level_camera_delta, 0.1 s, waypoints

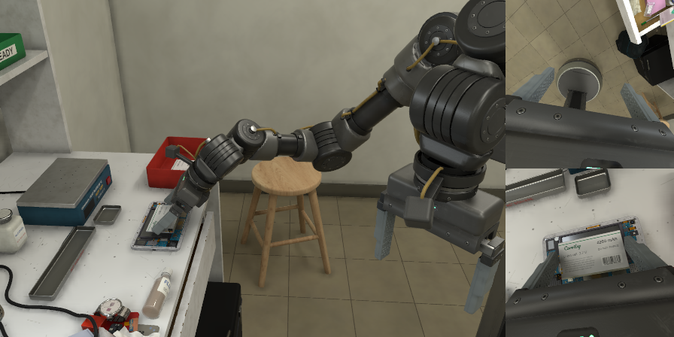R -210 621 908, -67 74 4, 7 0 100, 107. L 201 382 430, 0 100 0, -65 0 76, 110. Camera 656, 0 49 87, 100 1 0

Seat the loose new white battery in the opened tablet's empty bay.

R494504500499500496496 L500500500
